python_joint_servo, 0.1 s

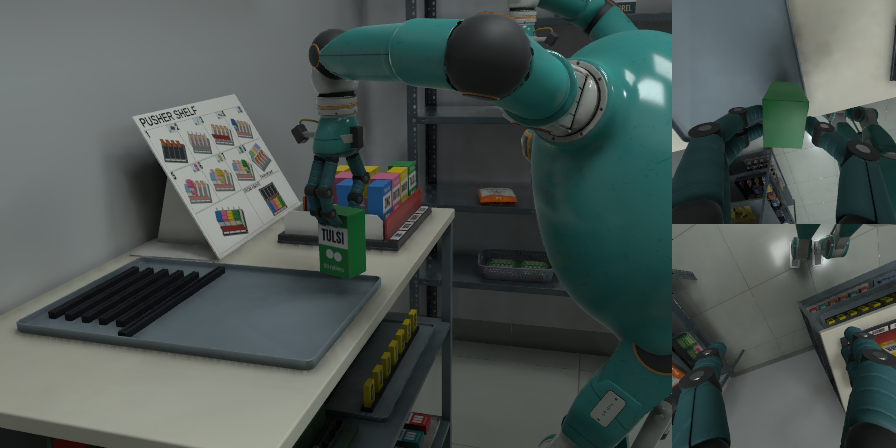R joints 113 83 -52 131 125 -103 -9, 310 -206 247, 1 -1 -100, 0 100 -1, 126, tips 0 -75 146, 12 74 147, -12 74 147. L joints 117 131 -95 129 -75 89 -67, 279 459 132, 0 0 -100, 3 -100 0, 41, tips 0 29 145, 12 -28 147, -12 -29 146. Torso joints 440. Base. Camera -387 1252 400, 63 -73 -27, -77 -64 -4
right.servo_j([1.965, 1.449, -0.913, 2.288, 2.183, -1.798, -0.162])
right.gripper.move(0.126)
right.move_thumb(0.000, -0.075, 0.146)
right.move_index(0.012, 0.074, 0.147)
right.move_middle(-0.012, 0.074, 0.147)
left.servo_j([2.036, 2.283, -1.661, 2.256, -1.316, 1.548, -1.167])
left.gripper.move(0.041)
left.move_thumb(0.000, 0.029, 0.145)
left.move_index(0.012, -0.028, 0.147)
left.move_middle(-0.012, -0.029, 0.146)
torso.move(0.440)
base.move(0.000, 0.000, 0.000)

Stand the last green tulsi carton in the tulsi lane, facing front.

right.servo_j([1.963, 1.450, -0.914, 2.287, 2.181, -1.797, -0.164])
left.servo_j([2.073, 2.211, -1.496, 2.216, -1.203, 1.686, -0.998])
left.gripper.move(0.026)
left.move_thumb(0.000, 0.018, 0.142)
left.move_index(0.012, -0.019, 0.145)
left.move_middle(-0.012, -0.021, 0.145)
